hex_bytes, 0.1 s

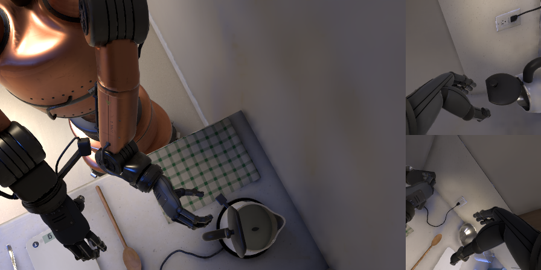R -209 646 13, 0 100 0, 44 0 -90, 81, tips 13 -10 103, 18 89 104, 3 90 105, -11 90 102. L -6 766 49, 89 46 -3, -17 39 90, 54, tips 13 -6 105, 18 -72 106, 3 -73 105, -11 -74 102. Camera 1102, 0 96 27, 100 0 0

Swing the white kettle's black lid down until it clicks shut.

8008008008008008000008008008008008008008008008008008008008577B085584877B7FE545800800800800800800800800800800800800
